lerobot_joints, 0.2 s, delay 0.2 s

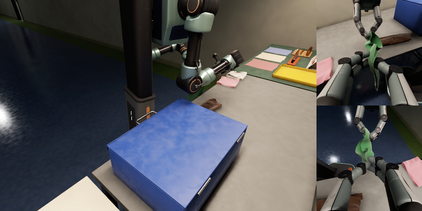R joints -11 0 118 51 -99 2, 361 -56 994, 4 77 -63, 98 9 17, 0, tips 0 -5 146, 12 4 148, -12 3 147. L joints -14 2 115 60 -91 0, 358 43 995, 8 -86 -51, -98 2 -19, 0, tips 0 9 146, 12 -5 147, -12 -4 148. Torso joints 850. Base. Camera -511 -845 1458, 45 72 -54, 85 -53 0
{"right_j1.pos": -10.6, "right_j2.pos": -0.2, "right_j3.pos": 117.7, "right_j4.pos": 51.2, "right_j5.pos": -98.8, "right_j6.pos": 2.1, "right_grip.pos": 0, "right_thumb_x.pos": 0.0, "right_thumb_y.pos": -5.4, "right_thumb_z.pos": 146.4, "right_index_x.pos": 11.5, "right_index_y.pos": 4.5, "right_index_z.pos": 148.1, "right_middle_x.pos": -11.5, "right_middle_y.pos": 3.5, "right_middle_z.pos": 147.4, "left_j1.pos": -13.7, "left_j2.pos": 1.5, "left_j3.pos": 115.3, "left_j4.pos": 60.2, "left_j5.pos": -90.9, "left_j6.pos": 0.4, "left_grip.pos": 0, "left_thumb_x.pos": 0.0, "left_thumb_y.pos": 9.5, "left_thumb_z.pos": 146.3, "left_index_x.pos": 11.5, "left_index_y.pos": -5.2, "left_index_z.pos": 146.9, "left_middle_x.pos": -11.5, "left_middle_y.pos": -4.3, "left_middle_z.pos": 147.9, "t1.pos": 850.2, "forward.pos": 0.0, "left.pos": 0.0, "turn_left.pos": 0.0}

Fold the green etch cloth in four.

{"right_j1.pos": -12.6, "right_j2.pos": -1.0, "right_j3.pos": 120.2, "right_j4.pos": 51.6, "right_j5.pos": -97.3, "right_j6.pos": 8.8, "right_grip.pos": 0, "right_thumb_x.pos": 0.0, "right_thumb_y.pos": 12.0, "right_thumb_z.pos": 138.0, "right_index_x.pos": 11.5, "right_index_y.pos": -10.9, "right_index_z.pos": 140.8, "right_middle_x.pos": -11.5, "right_middle_y.pos": -9.4, "right_middle_z.pos": 141.2, "left_j1.pos": -13.0, "left_j2.pos": 3.2, "left_j3.pos": 117.0, "left_j4.pos": 61.2, "left_j5.pos": -92.8, "left_j6.pos": 7.4, "left_grip.pos": 0, "left_thumb_x.pos": 0.0, "left_thumb_y.pos": -8.5, "left_thumb_z.pos": 137.3, "left_index_x.pos": 11.5, "left_index_y.pos": 7.4, "left_index_z.pos": 140.7, "left_middle_x.pos": -11.5, "left_middle_y.pos": 10.9, "left_middle_z.pos": 140.6, "t1.pos": 850.2, "forward.pos": 0.0, "left.pos": -0.1, "turn_left.pos": 0.0}
